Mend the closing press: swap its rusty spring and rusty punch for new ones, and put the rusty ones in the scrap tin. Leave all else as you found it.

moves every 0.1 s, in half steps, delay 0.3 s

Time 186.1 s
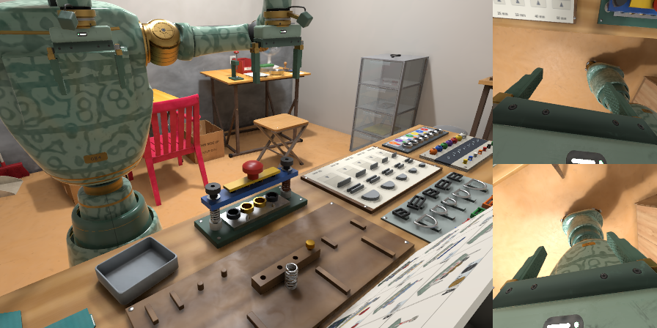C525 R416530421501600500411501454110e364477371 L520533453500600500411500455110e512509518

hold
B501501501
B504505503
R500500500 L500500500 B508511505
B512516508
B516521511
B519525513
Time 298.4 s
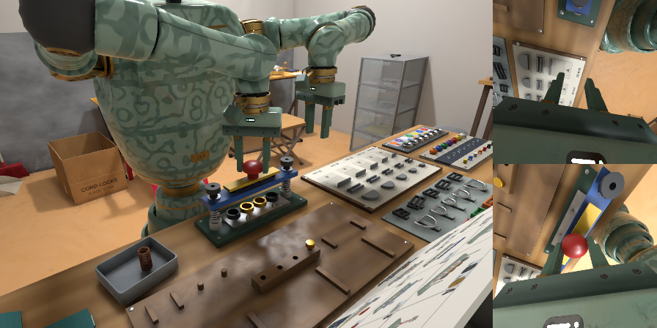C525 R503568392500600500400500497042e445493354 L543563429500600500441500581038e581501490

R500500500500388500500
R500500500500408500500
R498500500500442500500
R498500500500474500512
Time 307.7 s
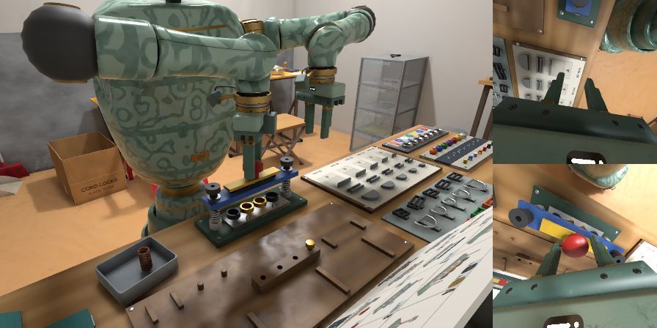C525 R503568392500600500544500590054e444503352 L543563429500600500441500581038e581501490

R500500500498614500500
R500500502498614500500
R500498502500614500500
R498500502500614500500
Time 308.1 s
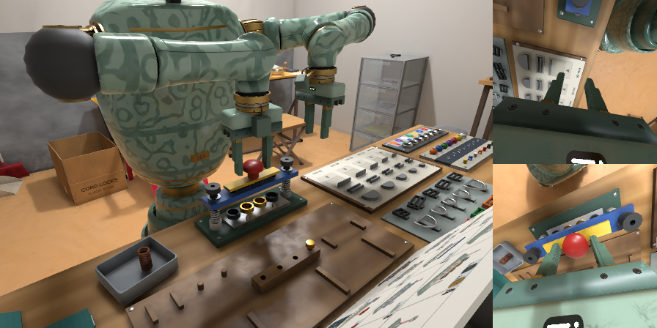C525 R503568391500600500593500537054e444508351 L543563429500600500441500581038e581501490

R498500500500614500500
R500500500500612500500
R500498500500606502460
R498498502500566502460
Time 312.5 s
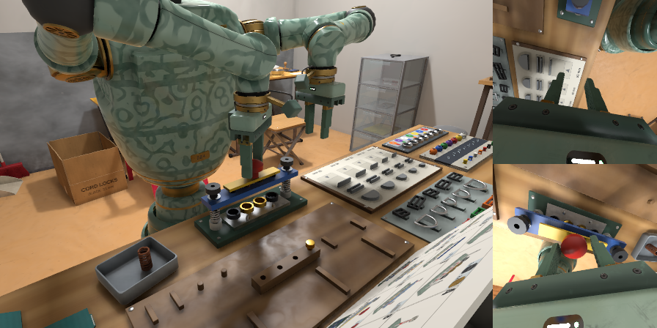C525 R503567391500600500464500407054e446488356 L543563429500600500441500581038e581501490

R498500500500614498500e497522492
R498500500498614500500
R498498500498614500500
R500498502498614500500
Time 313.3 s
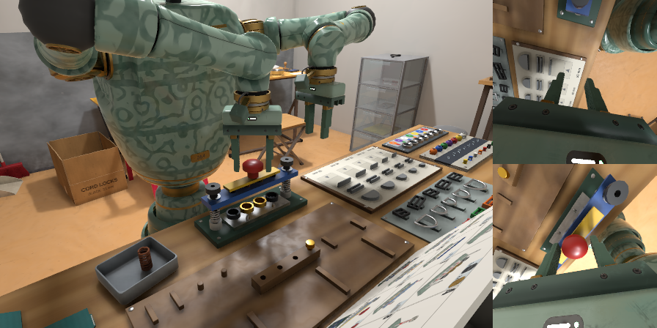C525 R503567392500600499403500526054e445494354 L543563429500600500441500581038e581501490

R500498500498614500500
R498498502498614500500
R498500500498614500500
R500500500498614498500
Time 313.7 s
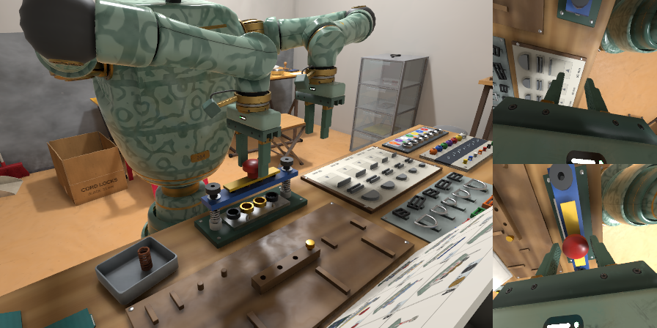C525 R503567391499600500454500589054e445498353 L543563429500600500441500581038e581501490

R500500500500614498500
R500498502500614500500
R498498502500614500500
R498500502498612500500
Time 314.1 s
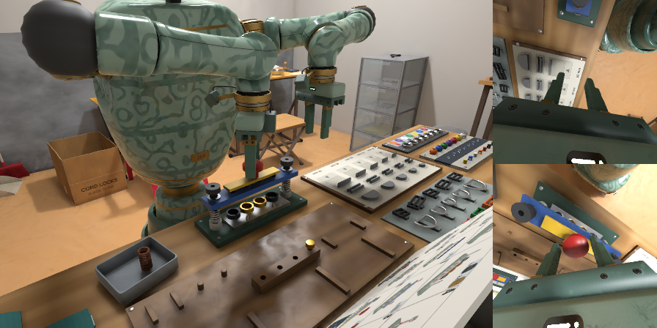C525 R503567391499600500525501597054e444501352 L543563429500600500441500581038e581501490

R500500500498612500500
R500500500500614500500
R500500500500614500500
R500498500500614500500e500536500
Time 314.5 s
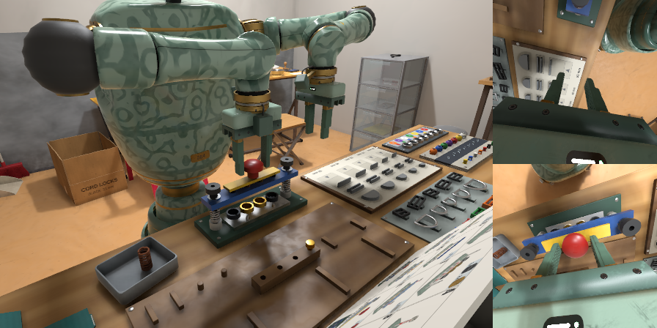C525 R503567392500600500588500547054e444507351 L543563429500600500441500581038e581501490

R500498502498614502500
R498500502498614502500
R500500502500606500460
R498500500500566500460
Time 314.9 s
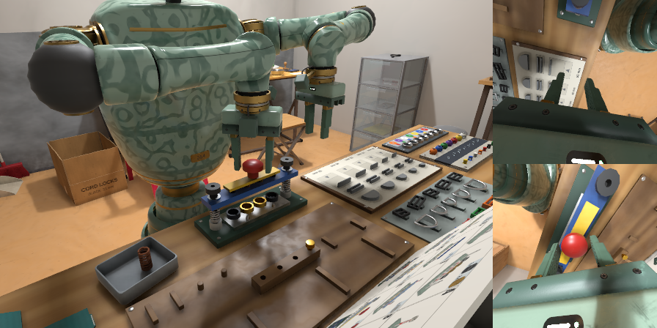C525 R503567391500600501590500457054e444515351 L543563429500600500441500581038e581501490

R498500500500518500460
R500500500500458500490
R500500500500412500490
R498500500500390500490
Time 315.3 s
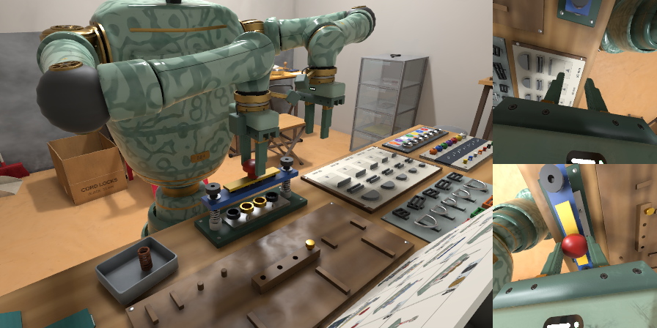C525 R503567392500600500551500414042e444519351 L543563429500600500441500581038e581501490

R498500500500386500500
R498500500500388500500
R498500500502388500500
R498500500502388500500
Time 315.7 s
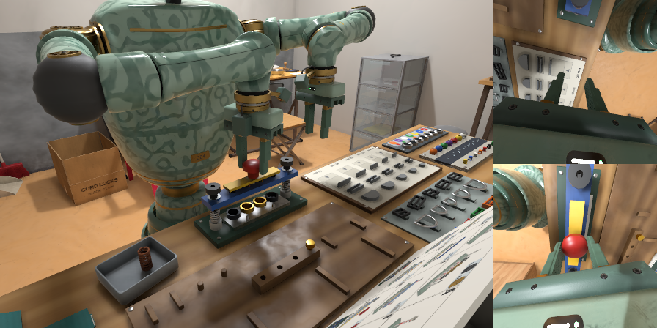C525 R503567392500600500591500459042e444513351 L543563429500600500441500581038e581501490

R498500500500388500500
R498500500500388500500
R498500500500388500500
R498500500500388500500
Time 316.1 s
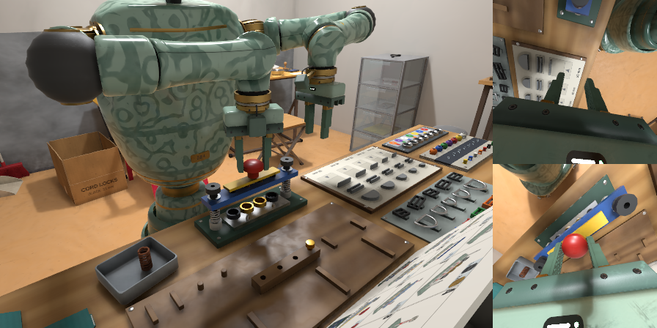C525 R503567392499600500596500529042e444508351 L543563429500600500441500581038e581501490

R498500500500388500500
R498500498500386502500
R498500498500386502500
R498500500500388502500
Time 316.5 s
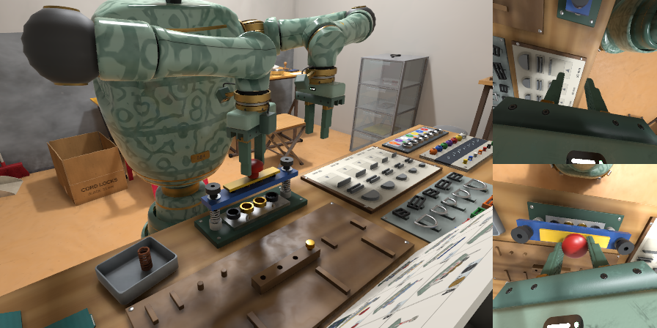C525 R503567392500600500536500593042e444501352 L543563429500600500441500581038e581501490

R498500500500388500500
R498500500500388500500
R498500500500388502500
R498500500500388502500
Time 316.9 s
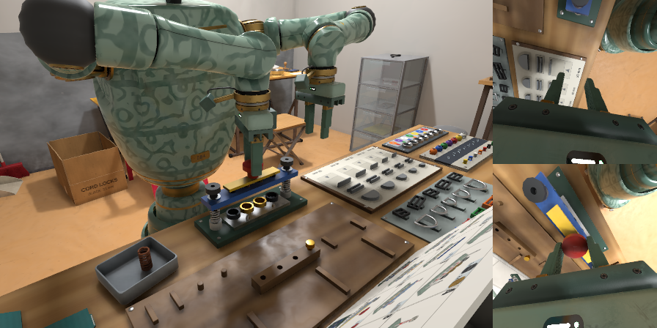C525 R503567392500600500465500594042e445497353 L543563429500600500441500581038e581501490

R498500500500388502500
R498500500500388502500
R498500500500388502500
R498500500500386502500
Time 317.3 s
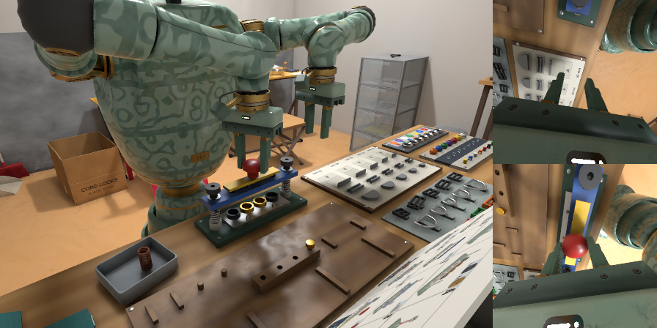C525 R503567392501600500408501539042e445493354 L543563429500600500441500581038e581501490

R498500500500386500500
R498500500500388500500
R498500500500394502500
R498500500500424502500
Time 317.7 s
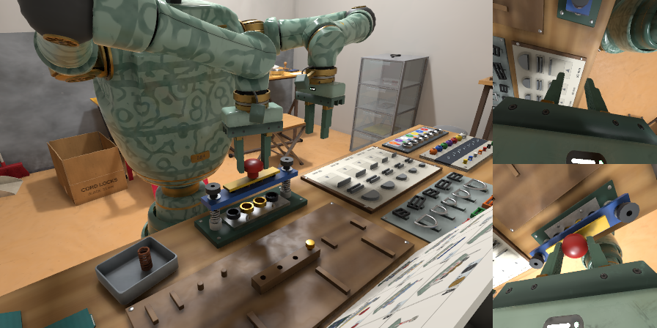C525 R503567392501600500414501450042e445490355 L543563429500600500441500581038e581501490

R498500500500458500512
hold
hold
R500500500
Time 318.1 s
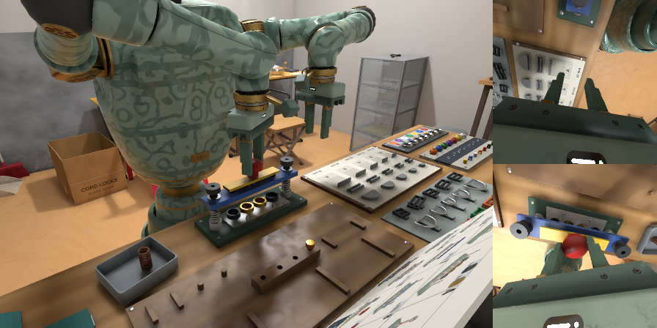C525 R503567392501600501458501409042e445488355 L543563429500600500441500581038e581501490

hold
hold
hold
hold
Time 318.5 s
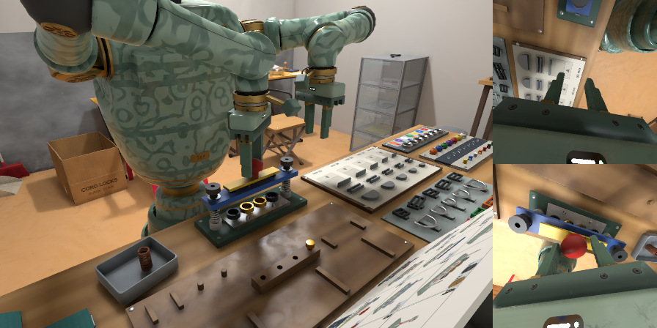C525 R503567392501600500464501407054e445488355 L543563429500600500441500581038e581501490

hold
R500498500498546500500
R500498500498594500500
R500500500498614500500
R498500500500614500500
R498500500500614500500
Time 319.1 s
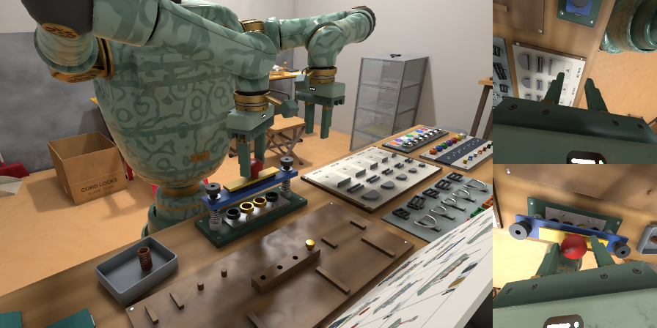C525 R503567391500600500445500417054e445488355 L543563429500600500441500581038e581501490

R498498502500614500500
R500498502498614500500e499520494
R500500500498614500500
R500500500498614500500
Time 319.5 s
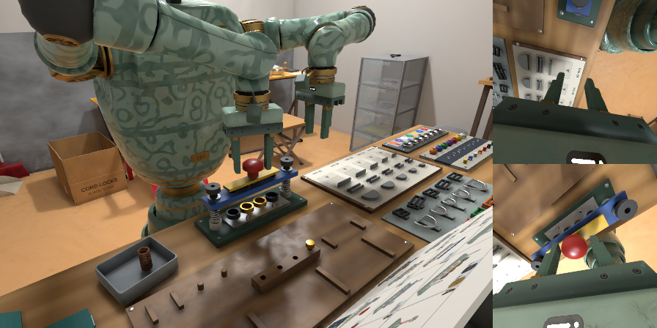C525 R503567391500600500401500485054e445491355 L543563429500600500441500581038e581501490

R498500500498614500500
R498498500498614498500
R500498500500614498500
R500498502500614500500
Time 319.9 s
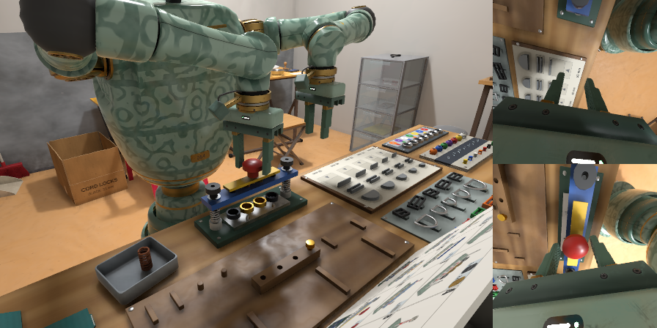C525 R503567391499600499422500563054e445495353 L543563429500600500441500581038e581501490

R498500502500614500500
R500500502498614500500
R500500500498614500500
R500498500498614500500
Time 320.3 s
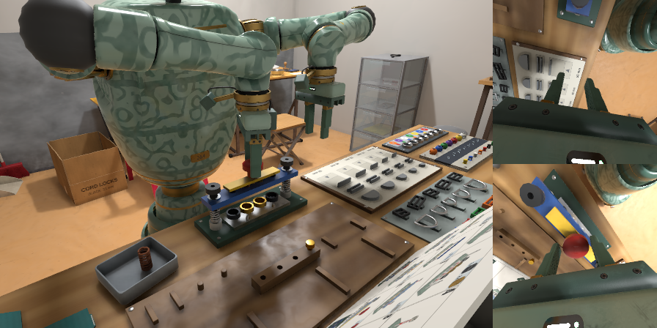C525 R503567392500600500504500600054e444500352 L543563429500600500441500581038e581501490

R498500500500614500500
R498500500500614500500
R500500502498614500500
R500498502498614500500
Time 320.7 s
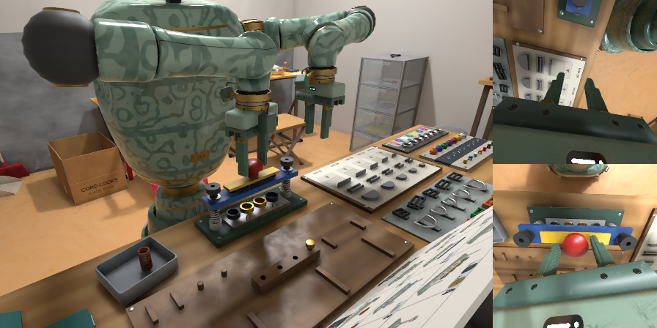C525 R503567391500600500577500564054e444505351 L543563429500600500441500581038e581501490

R500498502500612500500
R498500500500614500500
R498500500500614500500
R500498500498614500500
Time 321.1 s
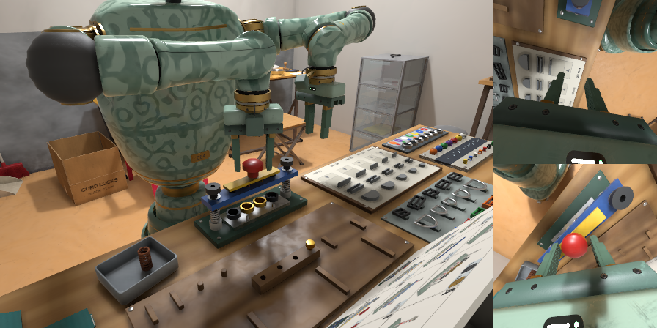C525 R503567392500600500599500487054e444510351 L543563429500600500441500581038e581501490

R500498500500606502460
R498500502500566500460
R500500500500516500460
R500500500500456500490
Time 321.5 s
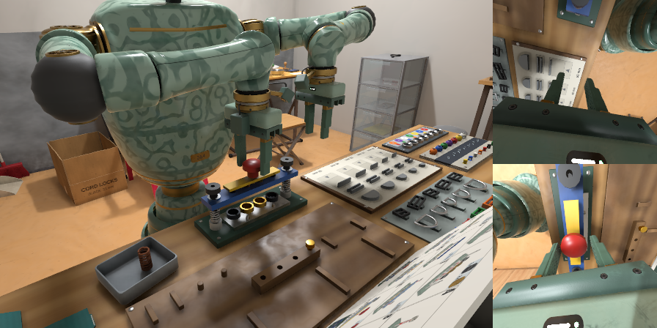C525 R503567392500600500559500419043e444517351 L543563429500600500441500581038e581501490

R500500500500410500490
R498500500500390500490
R498500500500386500500
R498500500500386500500e500476500
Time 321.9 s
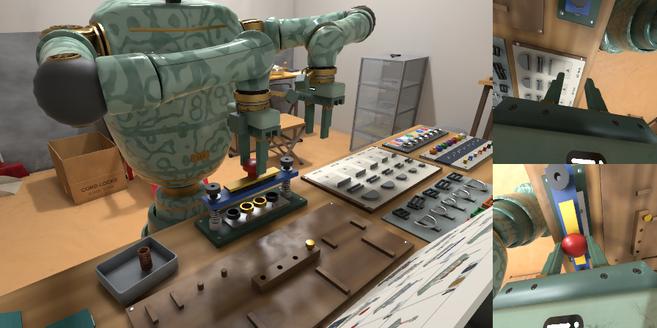C525 R503567391500600500568500426042e444516351 L543563429500600500441500581038e581501490

R498500500500386502500
R498500500500386502500
R498500500500386500500
R498502500500386500500
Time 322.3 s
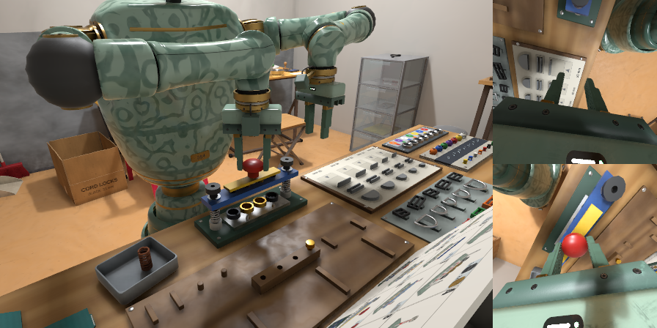C525 R503567391500600500599500510042e444509351 L543563429500600500441500581038e581501490

R498502500498386502500
R498502500498386502500
R498502500500386502500
R498502498500386502500
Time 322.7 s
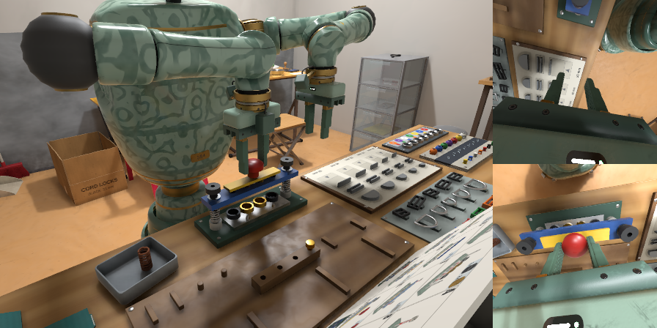C525 R503567392500600500559499580042e444503351 L543563429500600500441500581038e581501490

R498502498500386500500
R498502498498386500500
R498502498498386500500
R498500498500386500500
